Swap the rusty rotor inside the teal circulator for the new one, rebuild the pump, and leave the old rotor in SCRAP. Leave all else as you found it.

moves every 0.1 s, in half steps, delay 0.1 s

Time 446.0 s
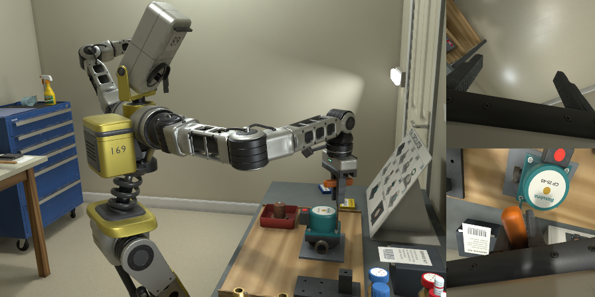C514 R571610523500600500482500598017e510561485 L431554720500600500448500585110e371514683

R497510499
R497512499
R500512500
R500508500
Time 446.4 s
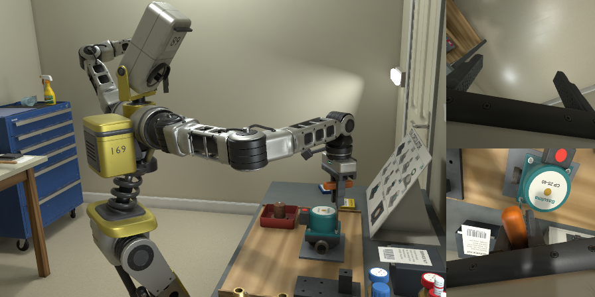C514 R571611523500600500482500598017e510561485 L431554720500600500448500585110e371514683

hold
hold
R499506498500544500500
R499508498500590500500
R499508498500610500500
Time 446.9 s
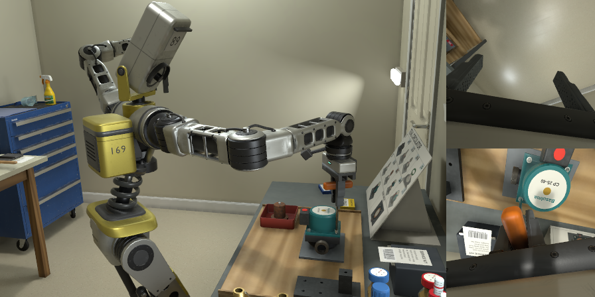C514 R571611523500600500494500600017e510561485 L431554720500600500448500585110e371514683

R499508498500612500500
R499508498500612500500
R499508498501612502500
R499508498501612502500
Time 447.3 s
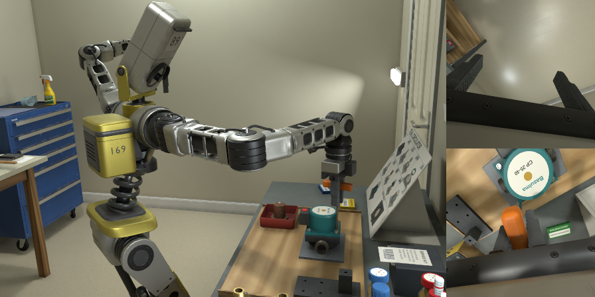C514 R571611522501600500568499574017e509561485 L431554720500600500448500585110e371514683

R498508501498612501500
R498508501498614501500
R498508501500614500500
R498508501500612500500
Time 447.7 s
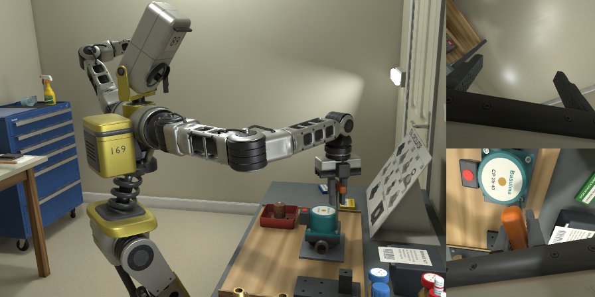C514 R571611522500600500600500501017e509562485 L431554720500600500448500585110e371514683

R500508500501612502500
R500508500501612502500
R498508501500612500500
R498508501500612500500
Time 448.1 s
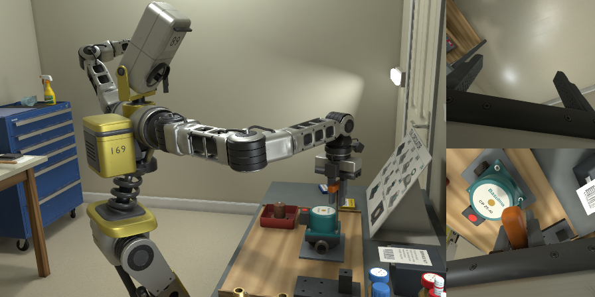C514 R571611522500600500569500428017e509562485 L431554720500600500448500585110e371514683

R500508500500612500500
R501508502501612502500
R501508502501612502500
R501506502500612500500e501494502
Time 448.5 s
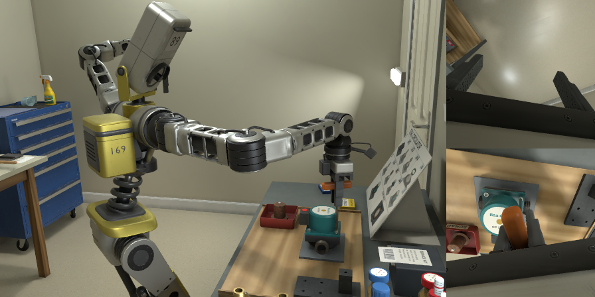C514 R571612523500600500495500400017e509562485 L431554720500600500448500585110e371514683

R501504502500612500500
R500502500500612500500
R502502499500612500500
R502502499500612500500
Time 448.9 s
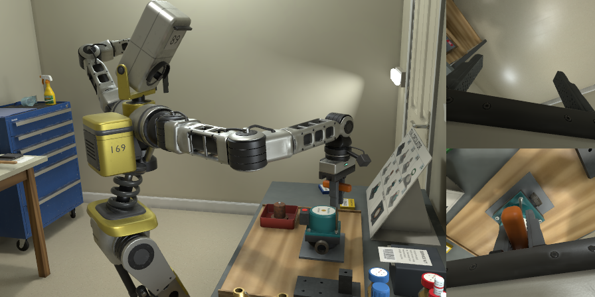C514 R571612523500600500424500436017e509561485 L431554720500600500448500585110e371513684

R502502499500612500500
R502502499500610500500
R502502499500610500500
R502502499498612501500
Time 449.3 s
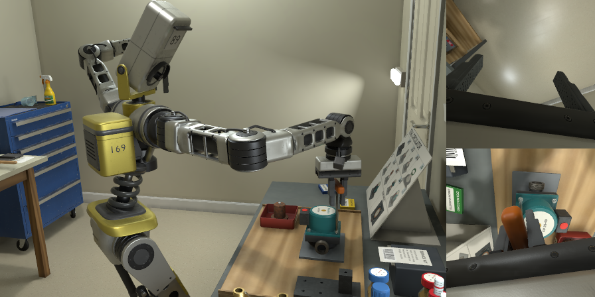C514 R571612523500600500401500512017e510561485 L431554720500600500448500585110e371513684

R502502499498604501500
R499502498500566500500
R499502498
R500502500500504500500
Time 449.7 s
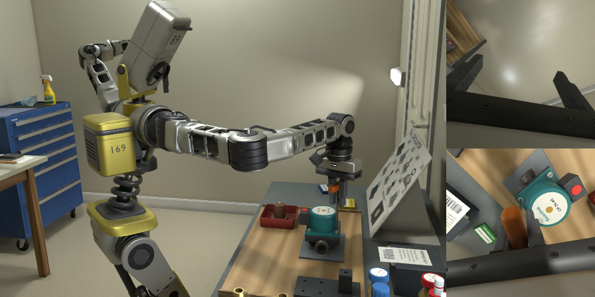C514 R571612523500600500428500570017e510562485 L431554720500600500448500585110e371513684

hold
hold
R500494500500484500500
R500488500500462500500
